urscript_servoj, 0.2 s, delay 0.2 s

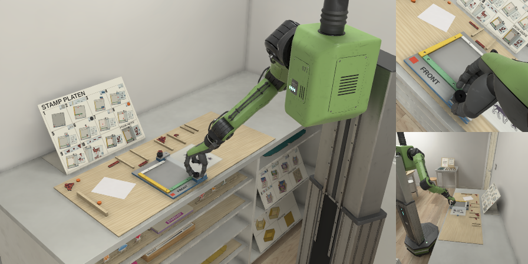R joints -39 42 99 -40 82, 242 -430 54, 1 12 -99, 67 -74 -8, 30, tips 15 24 125, 23 69 126, 6 69 126, -10 41 66. Torso joints 899. Base. Camera 803 946 1067, -33 -81 -49, -93 37 2
servoj([-0.6880, 0.7306, 1.7246, -0.7002, 1.4378])
rq_move(177)
set_thumb([0.015, 0.024, 0.125])
set_index([0.023, 0.069, 0.126])
set_middle([0.006, 0.069, 0.126])
set_ring([-0.010, 0.041, 0.066])
set_torso([0.899])
set_base([0.000, 0.000, 0.0000])

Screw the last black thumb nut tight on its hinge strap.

servoj([-0.6882, 0.7287, 1.7204, -0.6960, 1.4368])
set_thumb([0.016, 0.023, 0.125])
set_ring([-0.010, 0.040, 0.066])
set_base([0.000, 0.000, -0.0005])
